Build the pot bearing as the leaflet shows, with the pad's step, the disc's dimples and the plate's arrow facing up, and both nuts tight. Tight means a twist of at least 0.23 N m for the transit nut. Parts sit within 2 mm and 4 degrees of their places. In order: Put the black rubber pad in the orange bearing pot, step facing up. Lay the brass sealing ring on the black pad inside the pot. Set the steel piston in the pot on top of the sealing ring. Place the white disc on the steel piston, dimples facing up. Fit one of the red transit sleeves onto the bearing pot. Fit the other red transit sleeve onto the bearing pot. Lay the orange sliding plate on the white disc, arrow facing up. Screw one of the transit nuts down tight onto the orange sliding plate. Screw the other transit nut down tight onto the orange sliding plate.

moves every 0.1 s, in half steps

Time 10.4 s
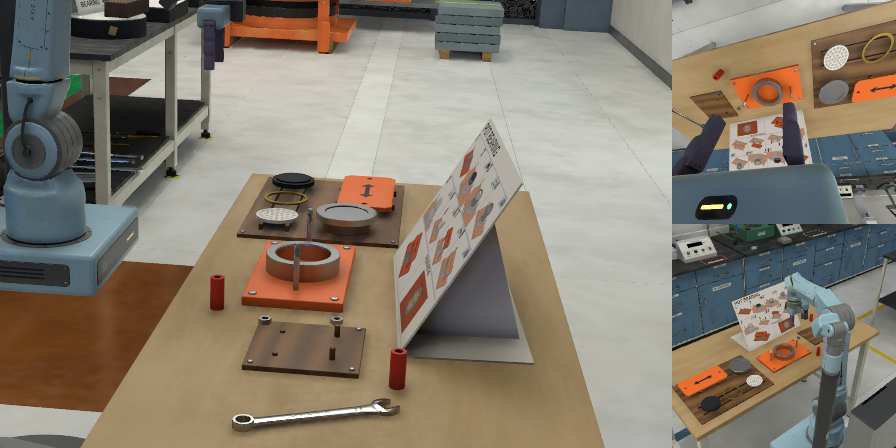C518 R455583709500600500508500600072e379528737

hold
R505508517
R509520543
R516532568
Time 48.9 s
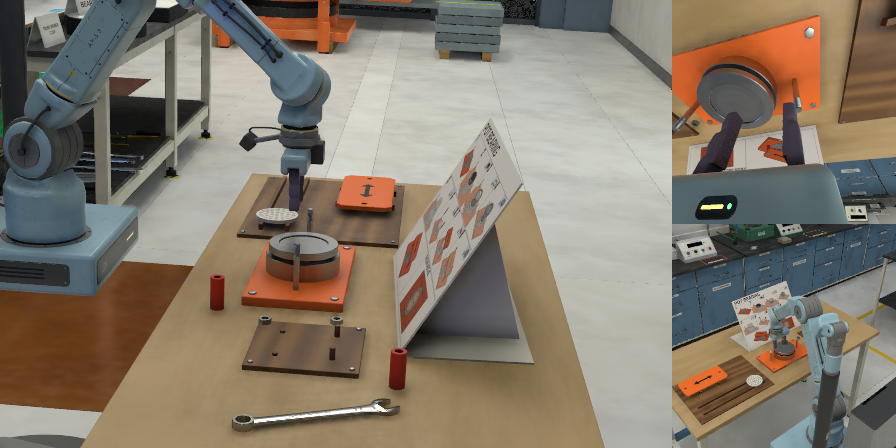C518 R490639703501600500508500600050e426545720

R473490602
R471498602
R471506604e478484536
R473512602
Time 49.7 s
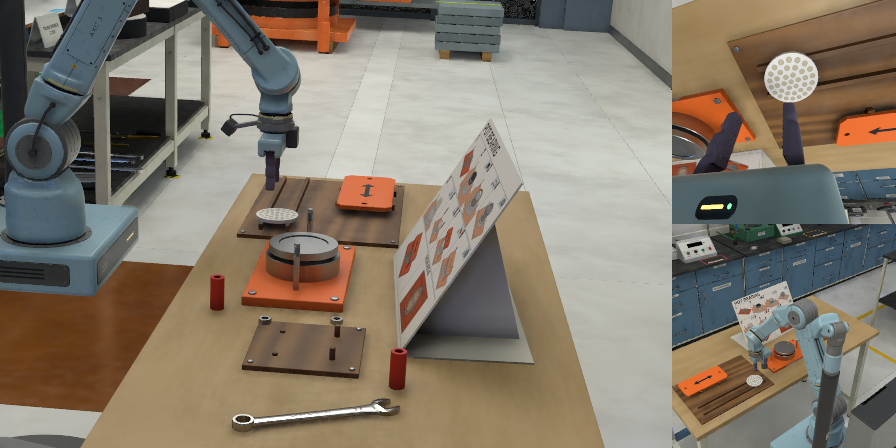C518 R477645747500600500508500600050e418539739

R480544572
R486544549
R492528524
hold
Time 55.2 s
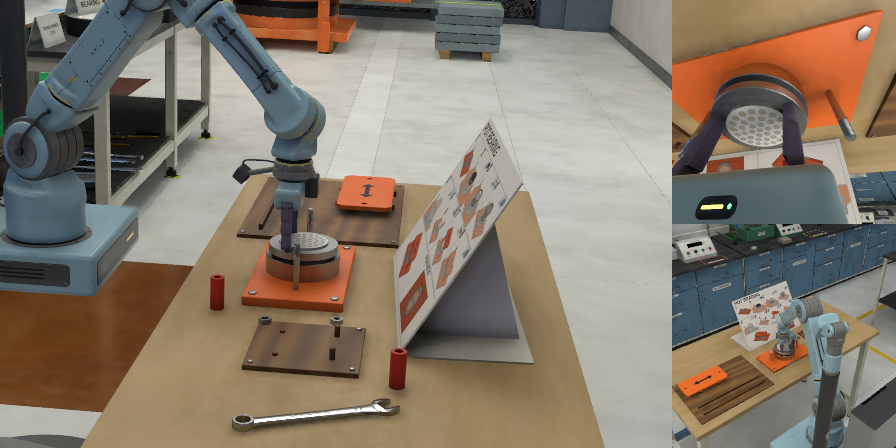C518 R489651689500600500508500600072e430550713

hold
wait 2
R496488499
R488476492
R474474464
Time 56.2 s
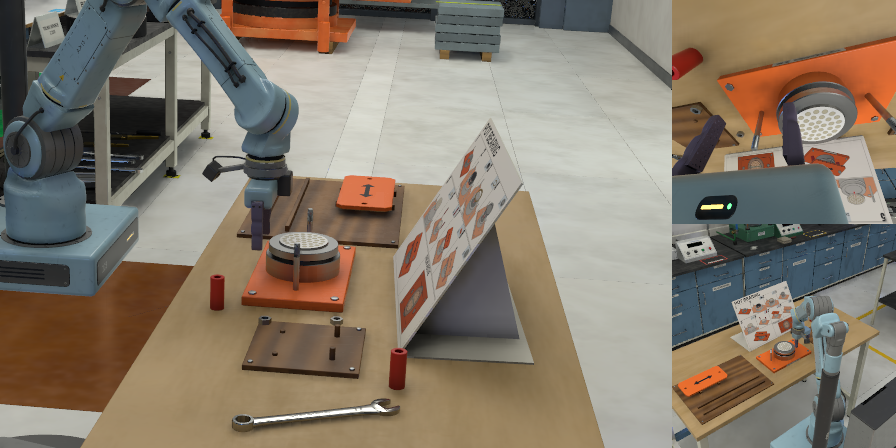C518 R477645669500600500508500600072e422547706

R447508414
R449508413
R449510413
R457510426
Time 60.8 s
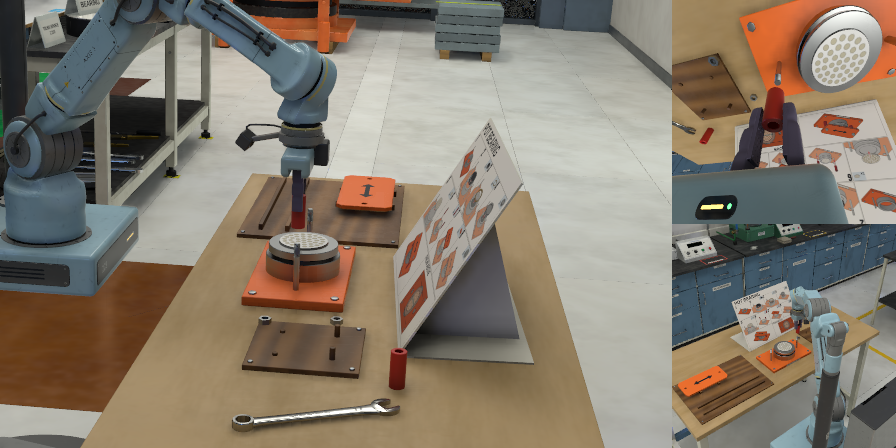C518 R493628658500600500508500600021e429554701

R500534502
R500524500
R500514500
R500510500
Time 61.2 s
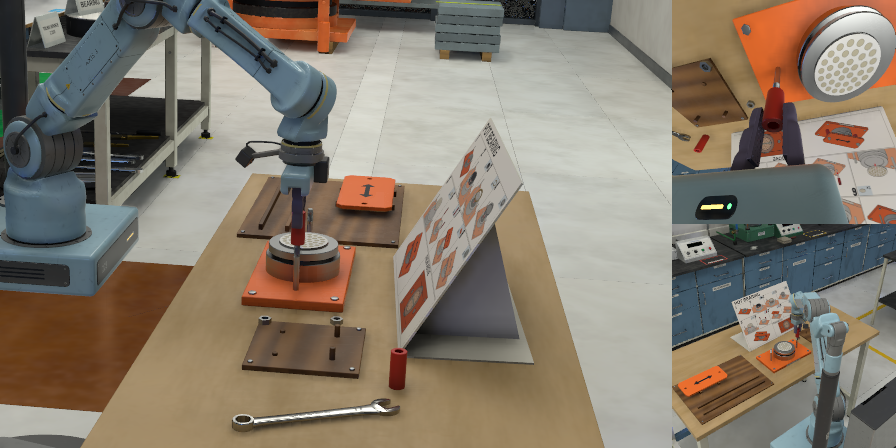C518 R493636659500600500508500600021e430556700

R498506500
R500502500
hold
hold
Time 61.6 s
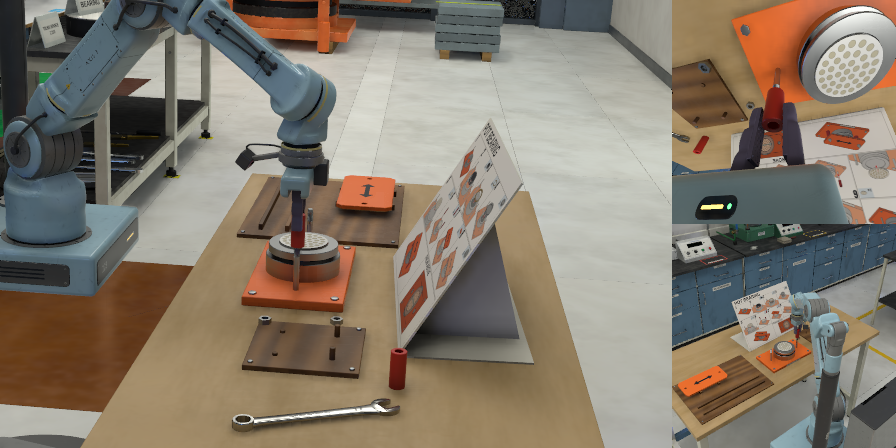C518 R493636659500600500508500600021e430556700

R500520500
R500542500
R500556500
R498558500
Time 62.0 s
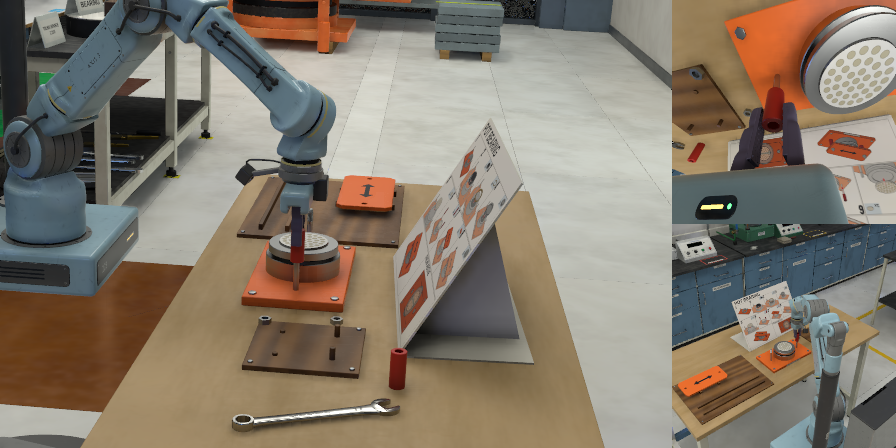C518 R493643659500600500508500600021e432558698

R500552500
R500544500
R500530500
R498518502
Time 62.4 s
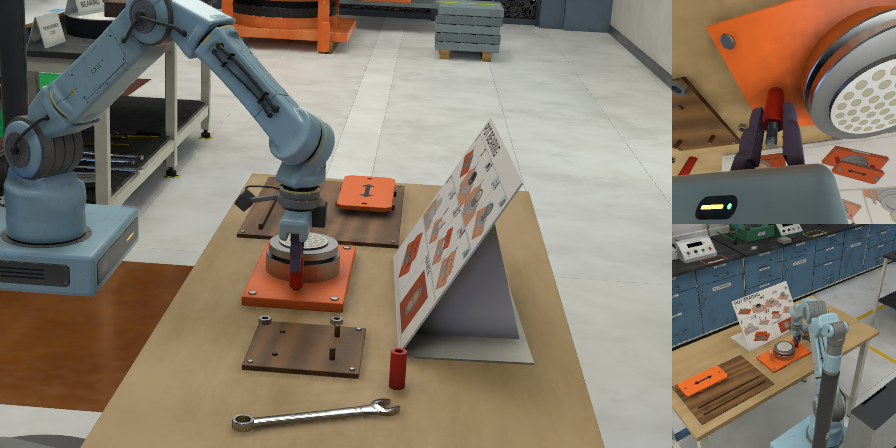C518 R493654659500600500508500600021e435562696

R500508500
R500502500
R500502500
hold
R500502500500500500510
R500502500500500500508
hold
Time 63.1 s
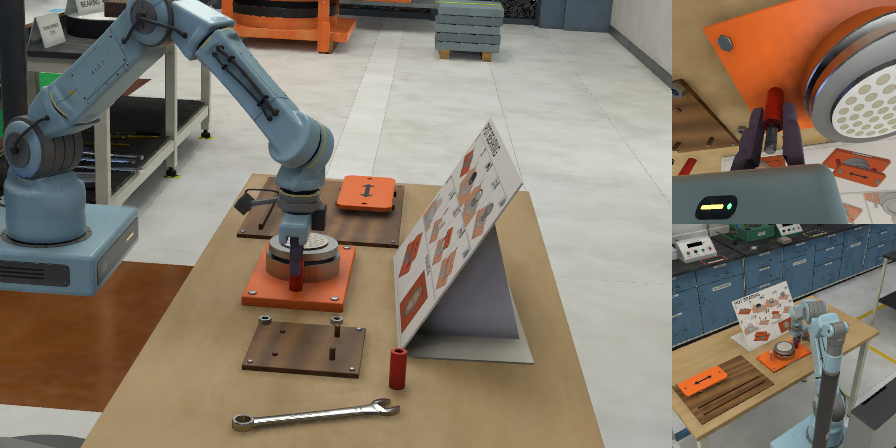C518 R493655659500600500508500600021e435562696

hold
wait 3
R500500500
hold
hold
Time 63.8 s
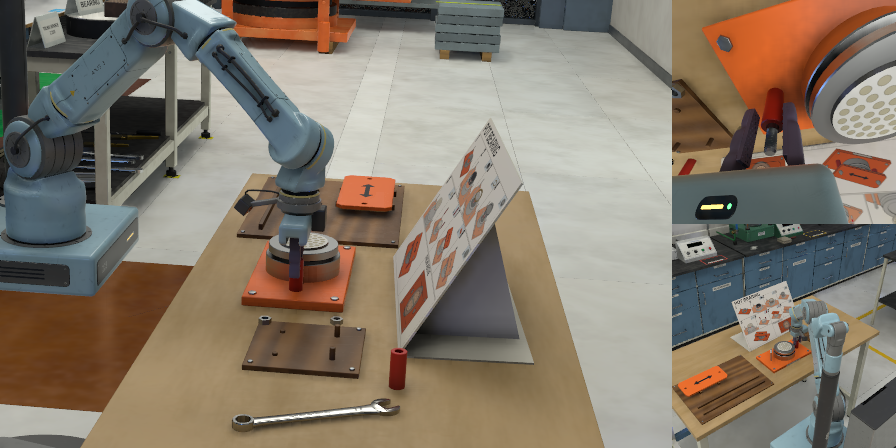C518 R493655659500600500508500600029e435562696

R501482504
R501462506
R501434504
R504418499
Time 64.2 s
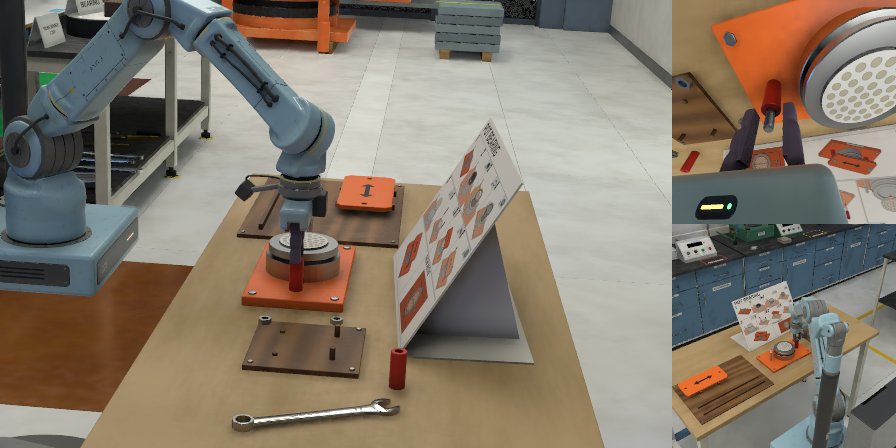C518 R493647660500600500508500600029e433559698

R526418496
R550438494
R558484492
R550522494
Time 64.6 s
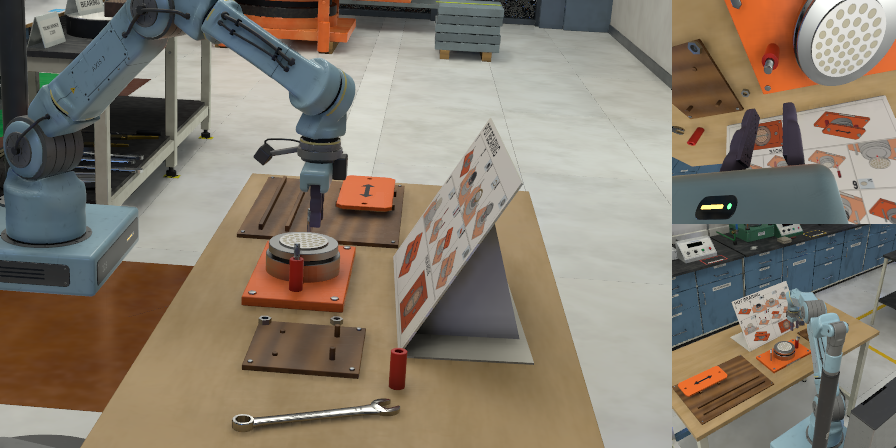C518 R501634658500600500508500600029e436561699

R530526495
hold
hold
hold
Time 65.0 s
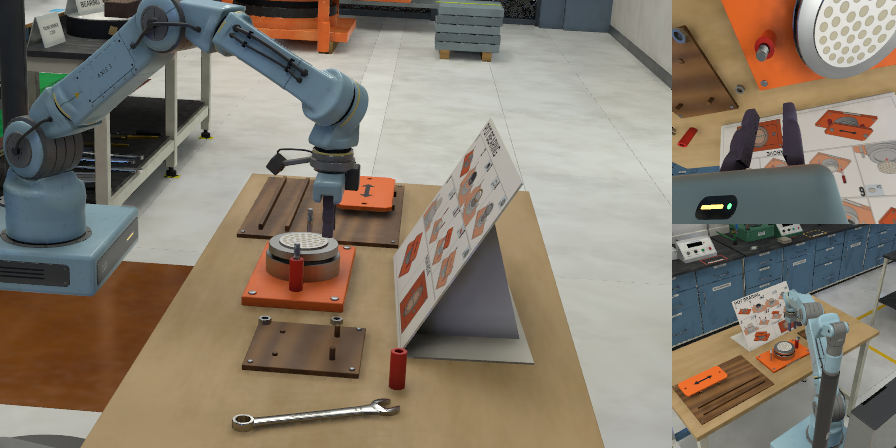C518 R505638658500600500508500600029e439565698

hold
B500498500
B500492500
R500500500 B500482500
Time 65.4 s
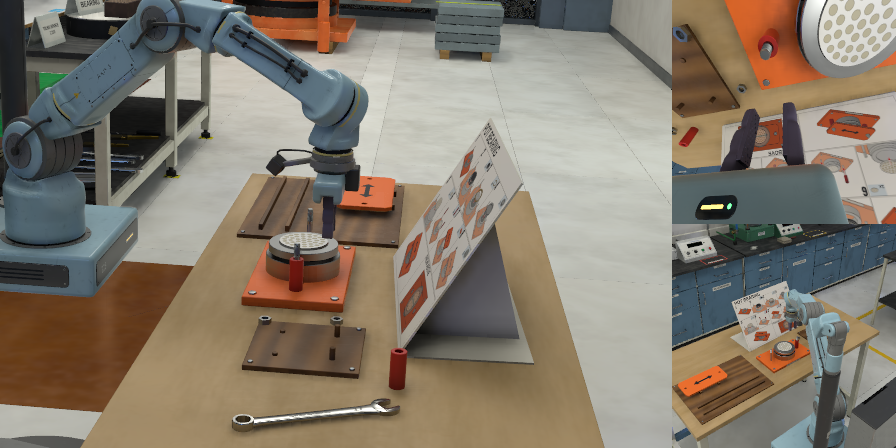C518 R505638656500600500508500600029e439565697

B500472500
B500464500
B500456500
B500450500
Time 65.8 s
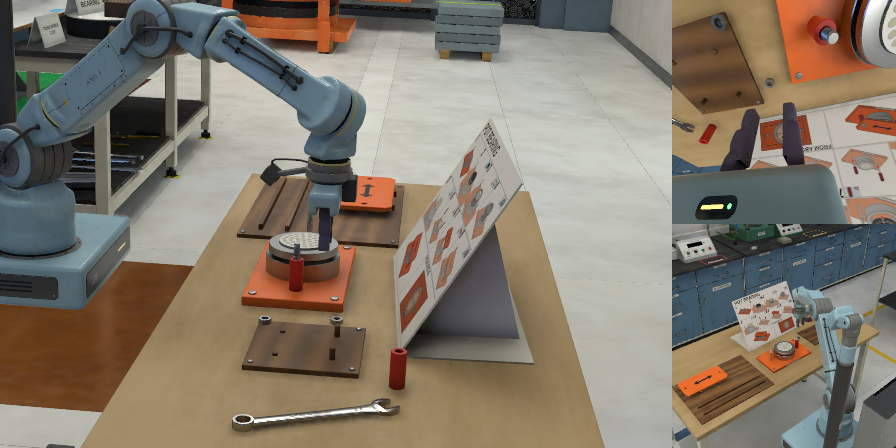C518 R504638639500600500508500600029e437564682

B500445501
B499440501
B499437500
B500435500
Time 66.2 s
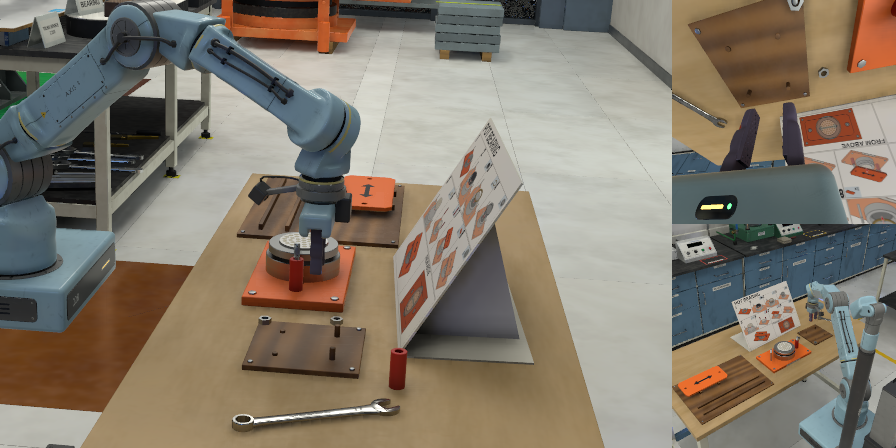C518 R501637612500600500508500600029e435564656

B500433500
B500436500
B500437500
B500441500
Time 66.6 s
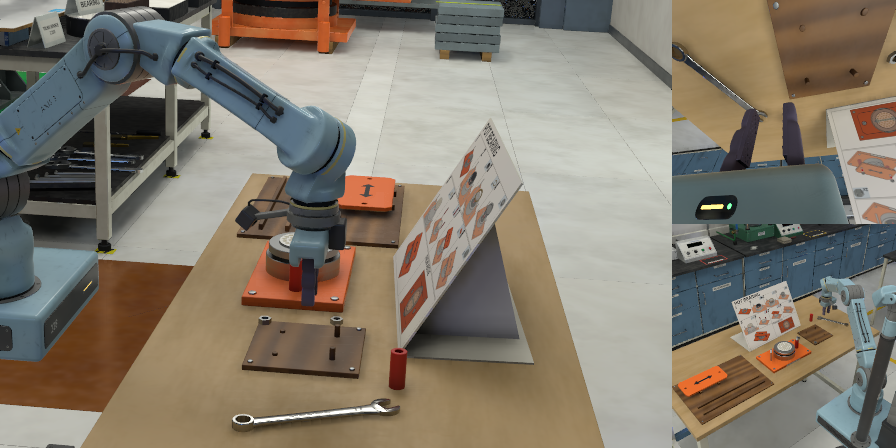C518 R499638584500600500508500600029e433564627

B499445500
B499451500
B500457501
B500465501
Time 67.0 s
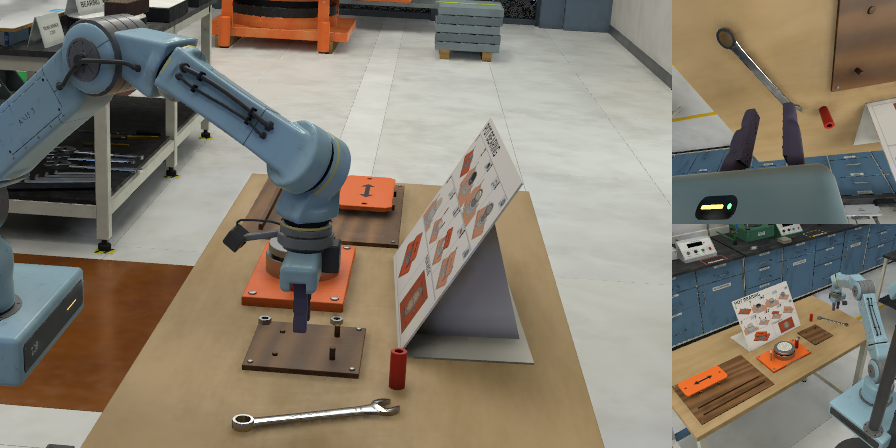C518 R497638563500600500508500600029e431564605

B500473500
B500482500
B500491500
hold
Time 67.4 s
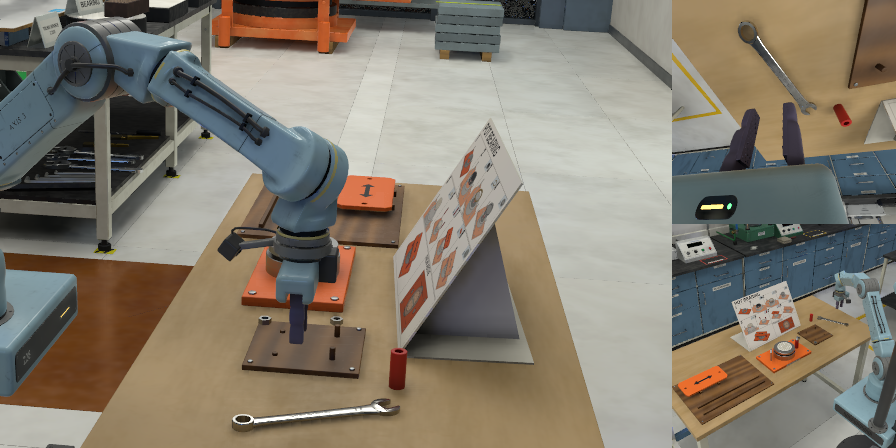C518 R497638557500600500508500600029e430564597

hold
hold
hold
R519502515
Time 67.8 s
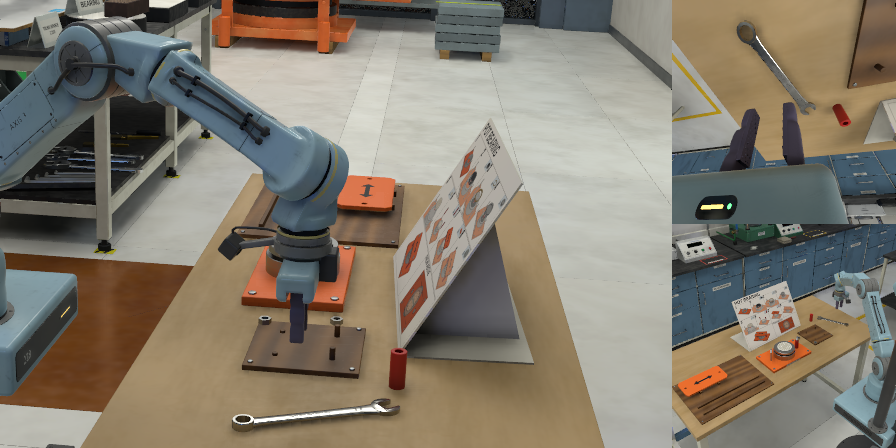C518 R497638557500600500508500600029e430564597

R540506532
R559514547
R566520552
R571524557
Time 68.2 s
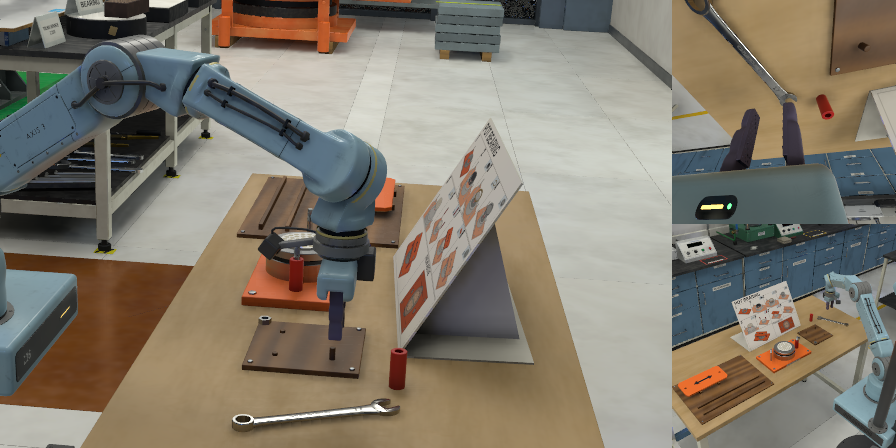C518 R508640566500600500508500600029e438571601

R571526557
R571526559
R569528557
R559524549
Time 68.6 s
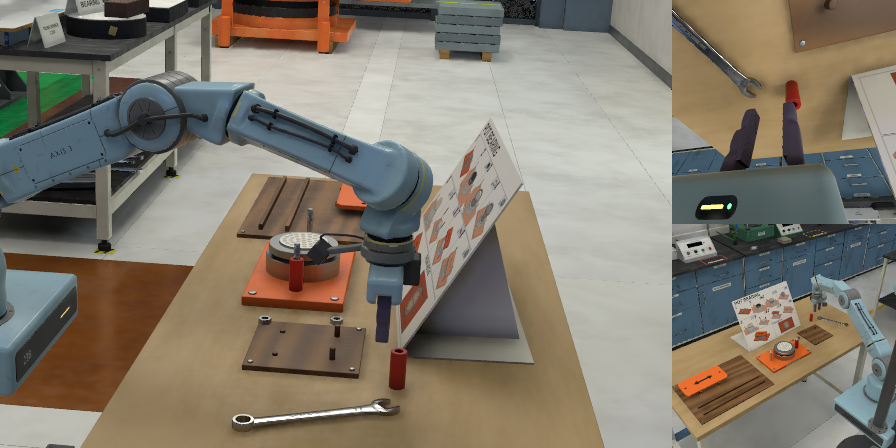C518 R525646580500600500508500600029e449583606

R545518535
R523508518
hold
hold
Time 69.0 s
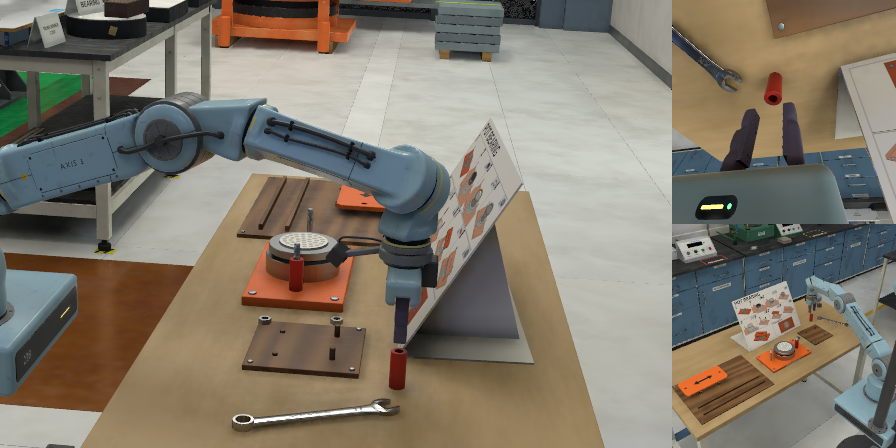C518 R530648583500600500508500600029e453590609

hold
R500516498500500500505
R499530496
R500532498
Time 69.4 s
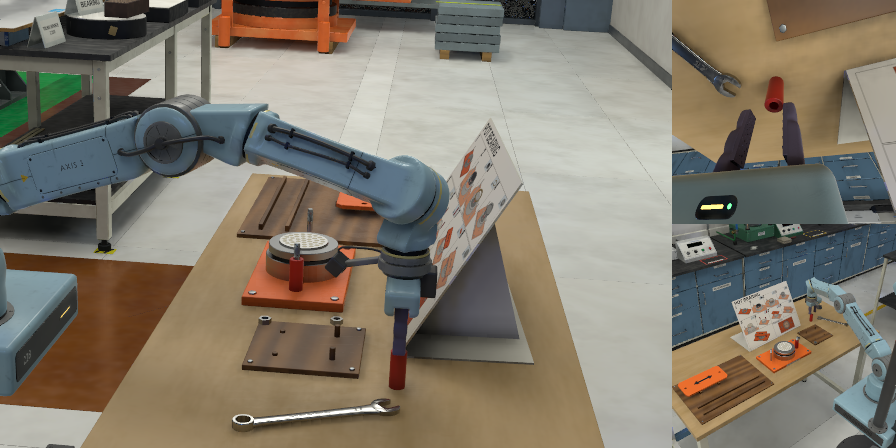C518 R530652583500600500508500600034e453591608

R500526500
R500524500
R500524500
R500518500
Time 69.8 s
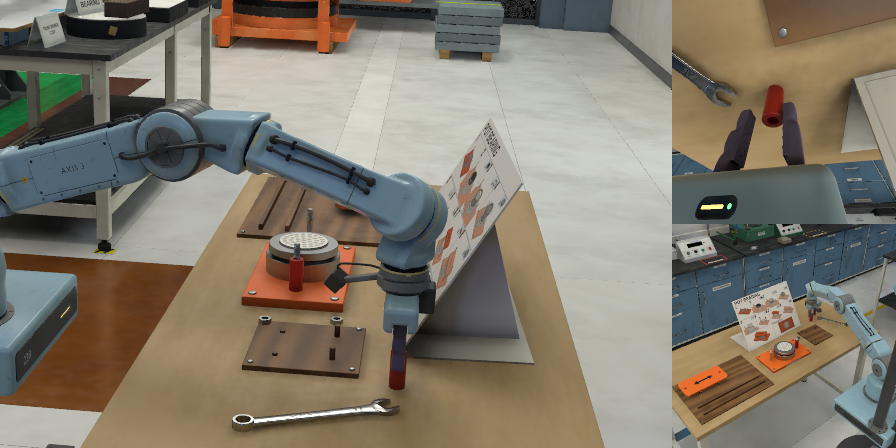C518 R530657583500600500508500600034e454593608

R500512500
hold
R500502500
hold
hold
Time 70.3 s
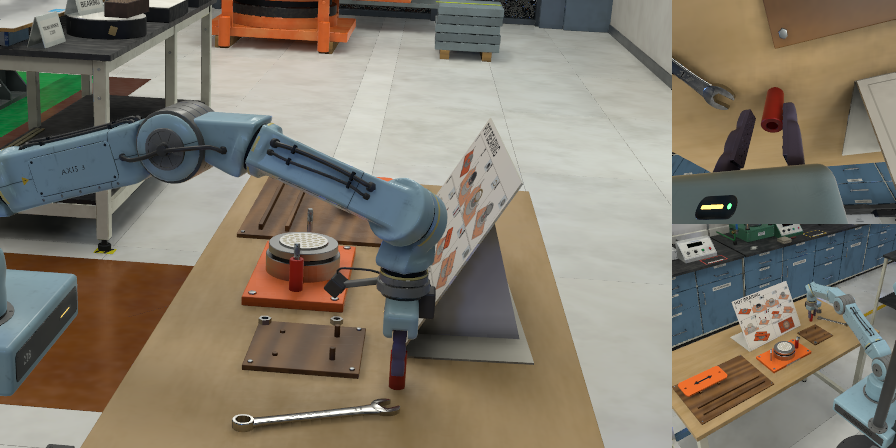C518 R530659583500600500508500600034e454593608

R500500500500500500466
hold
hold
hold
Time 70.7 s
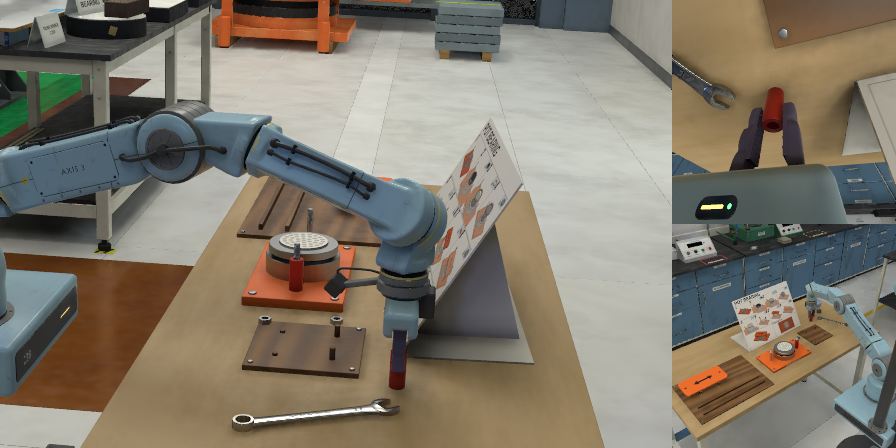C518 R530659583500600500508500600022e454593608

hold
hold
hold
hold
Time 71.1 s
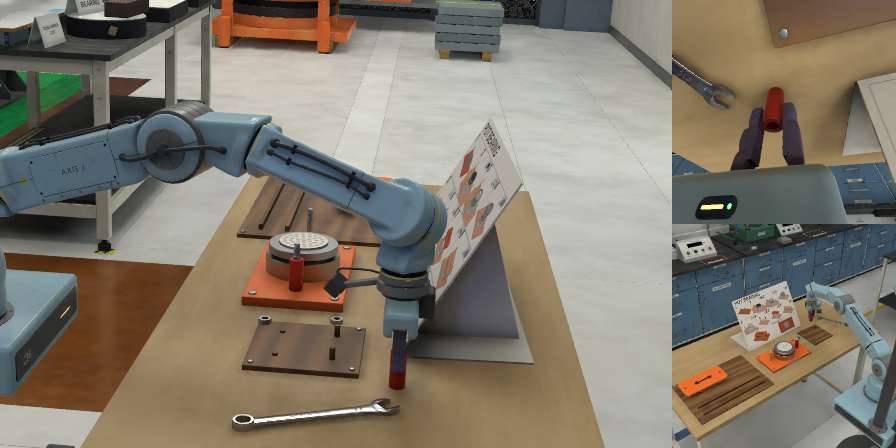C518 R530659583500600500508500600021e454593608

R495482517
R490466536
R484458564
R478464585
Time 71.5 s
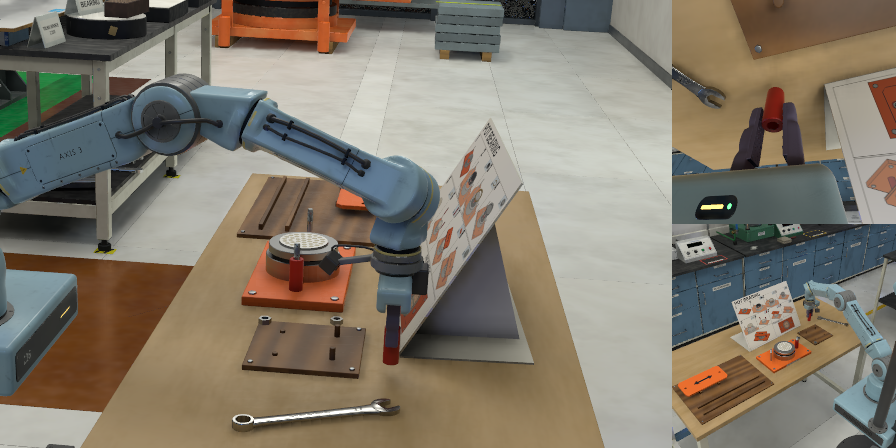C518 R527652593500600500508500600021e452585612

R474466600
R473470602
R474474600
R474474600
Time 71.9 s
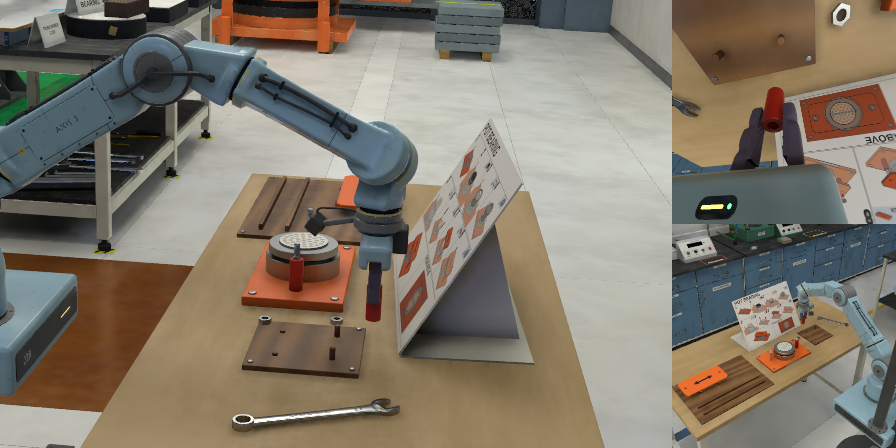C518 R521646615500600500508500600021e446571624

R473474602
R475478602
R475478602
R473478602
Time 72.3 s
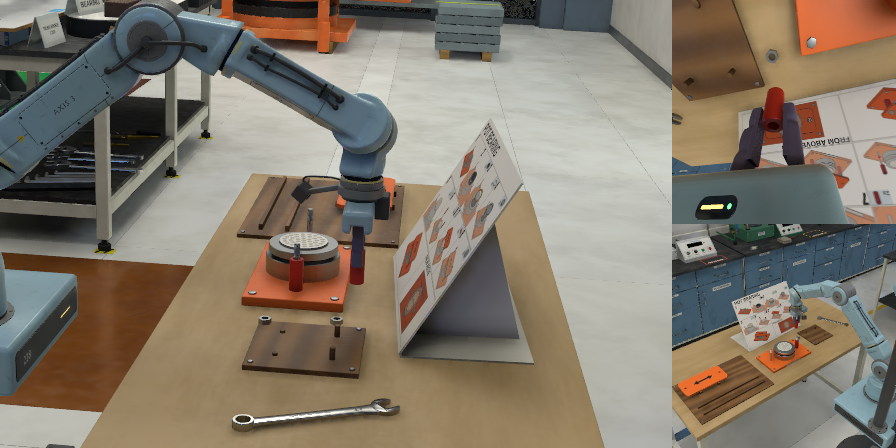C518 R516642635500600500508500600021e440562636

R473478602
R473478602
R474478600
R473478604
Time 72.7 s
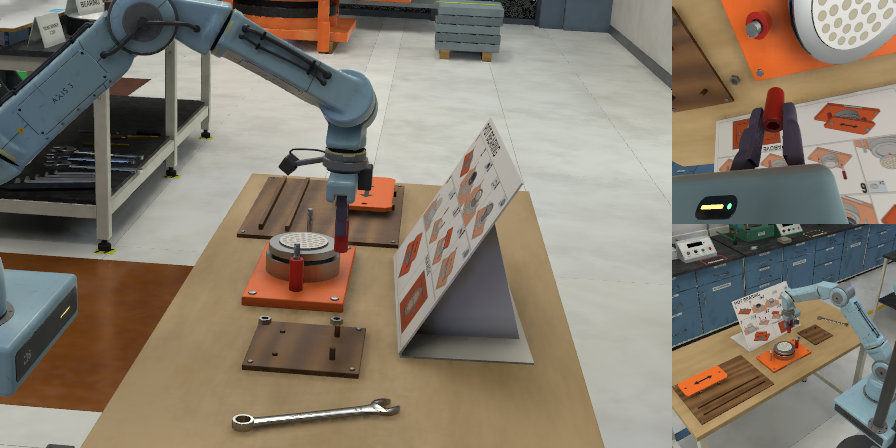C518 R509637660500600500508500600021e435557647

R473478604
R473480604
R472482600
R473480602502500500500
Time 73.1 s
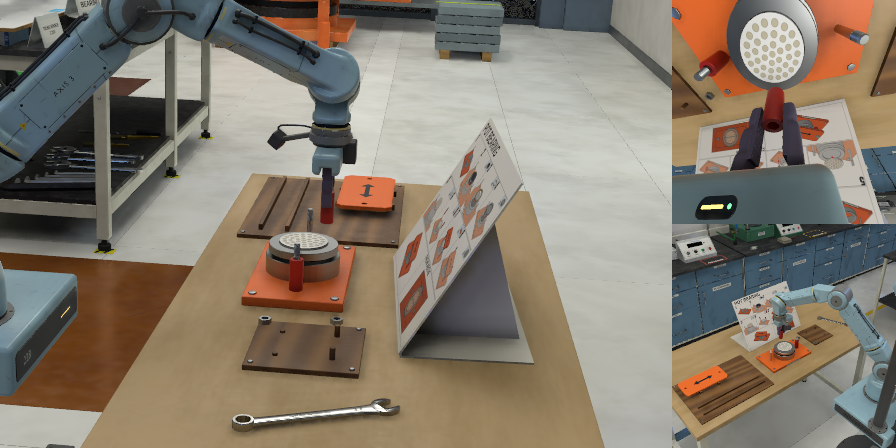C518 R504633680500600500508500600021e431555658

R473480602
R473482602
R476486587
R482486570
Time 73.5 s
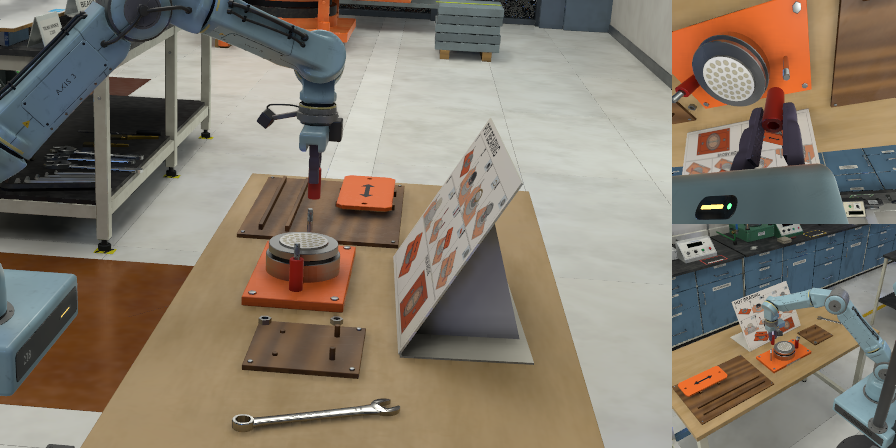C518 R497629703500600500508500600021e428556667

R492492536
R498498511
hold
hold
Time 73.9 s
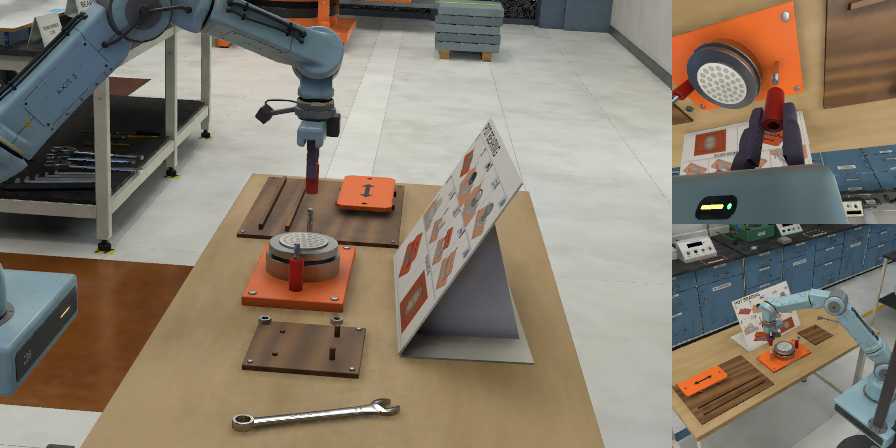C518 R497628706500600501508499600021e427556669

R500518498
R499536494
R499536496
R500522498
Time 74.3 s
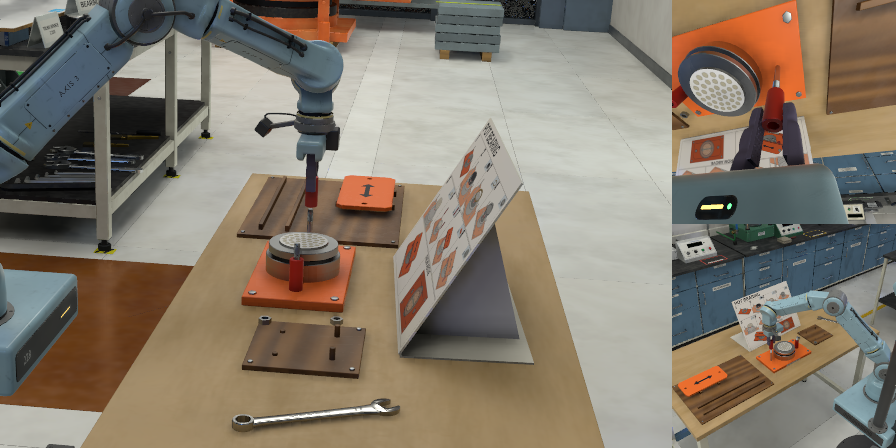C518 R497634705500600501508499600021e429557670

R498516500
R500510500
R500504500
hold
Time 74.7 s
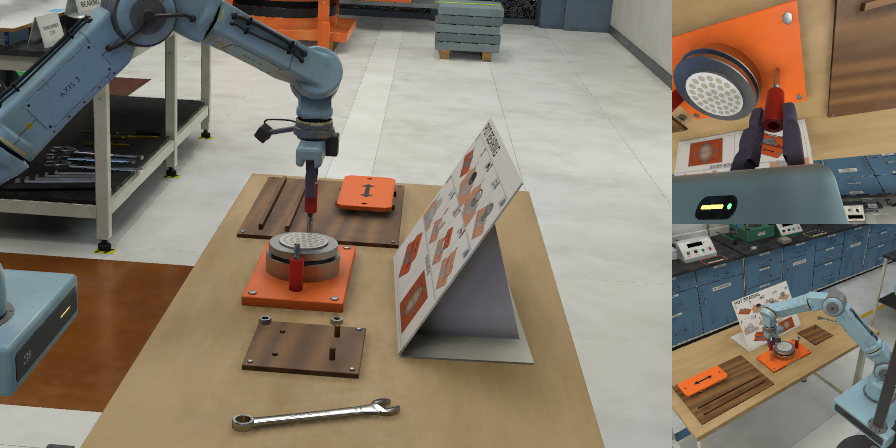C518 R496637705500600501508499600021e429558670

hold
hold
R500520500
R500542500
R500556500
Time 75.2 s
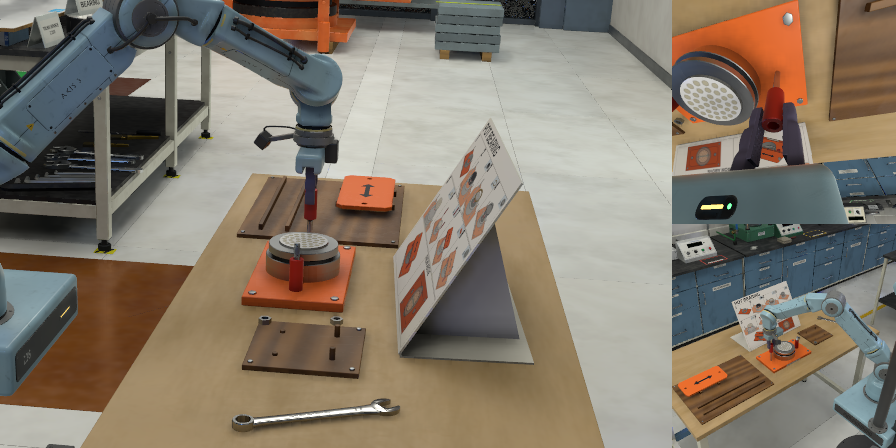C518 R496641705500600501508499600021e430559670

R500556498
R500550500
R500544500
R500530500
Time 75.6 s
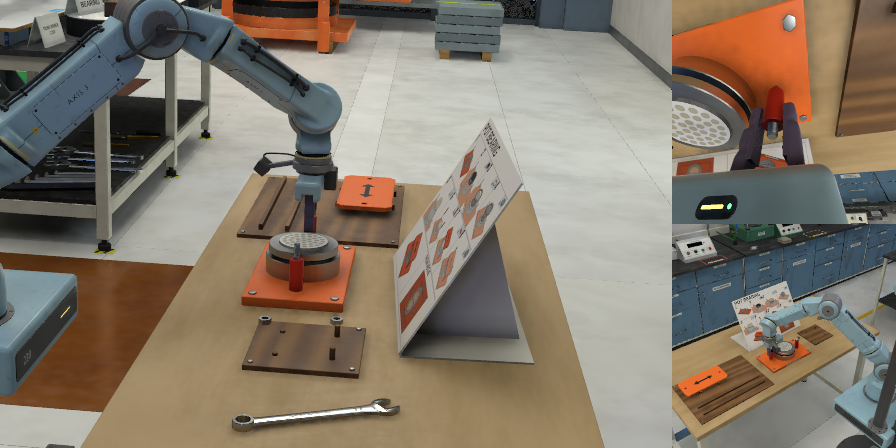C518 R496652705500600501508499600021e434563672

R500518498
R500508500
hold
hold
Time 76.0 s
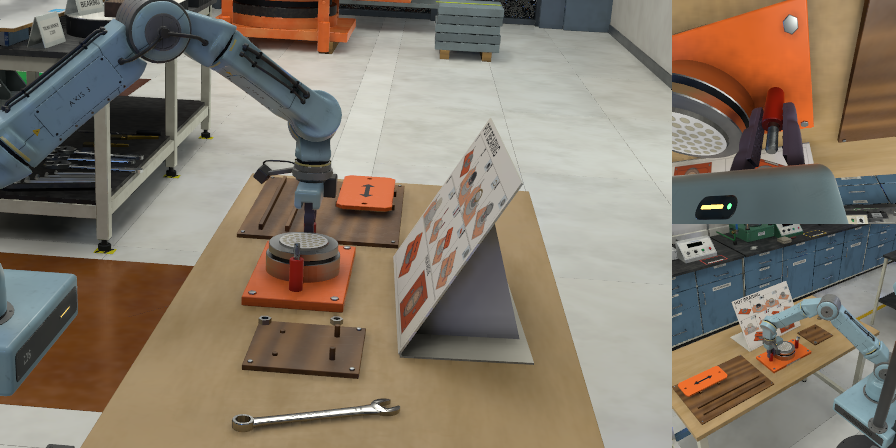C518 R496655705500600500508500600021e434564672

R498504500500500500510
R498504500500500500508
R500502500
hold
hold
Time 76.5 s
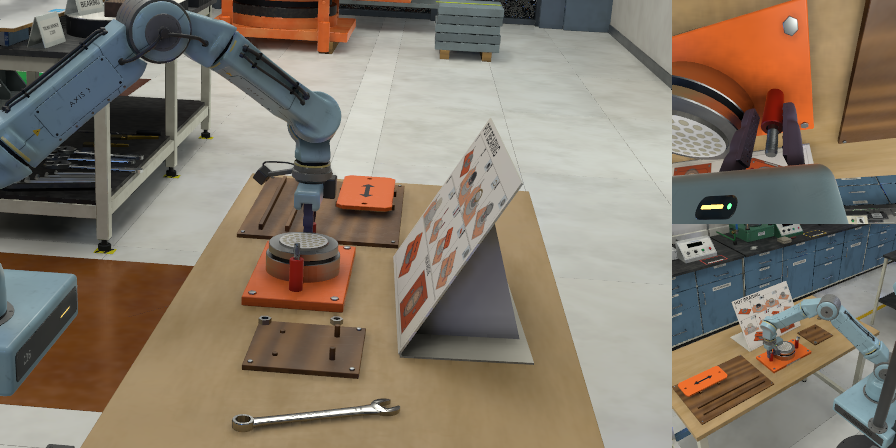C518 R496655705500600500508500600029e434564672

hold
R500486502
R501472506
R501452504
